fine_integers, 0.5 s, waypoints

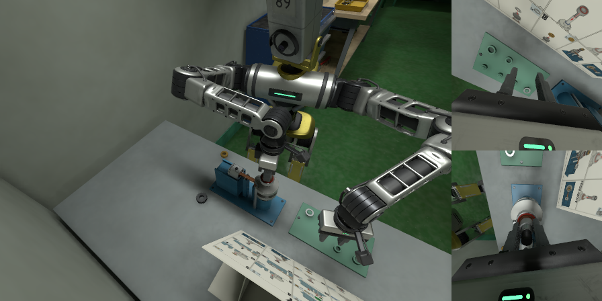R 388 23 213, 0 1 -100, 100 4 0, 26. L 490 241 132, 0 0 -100, 16 -99 0, 39. Base. Camera 786 74 764, -60 -29 -75, -38 92 -5
38817,2260,21278,-21722,-22655,-77,2636,48966,24075,13163,-31289,-2481,55,3858,0,0,0

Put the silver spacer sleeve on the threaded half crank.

38810,2260,21279,-21711,-22656,-68,4475,48965,24066,13173,-31289,-2480,56,3858,-15,0,-1
